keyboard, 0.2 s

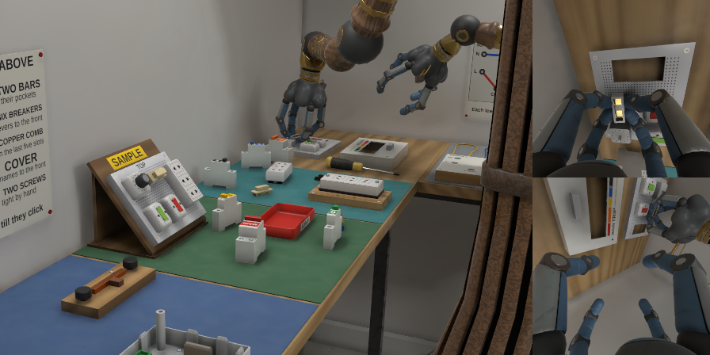R 397 342 2109, -49 69 53, -21 -69 70, 109, tips 0 -64 179, 64 0 179, 0 65 179, -64 0 179. L 108 492 2143, -15 99 8, 95 12 28, 22, tips 0 18 175, 26 -9 175, 9 -23 176, -15 6 173. Camera 526, 1 28 96, 100 -3 0

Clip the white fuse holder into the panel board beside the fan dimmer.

R> d1 s1 L> d1 r3 z9 thumb 0 8 2 index 6 2 2 middle -2 -6 1 ring -8 -1 3
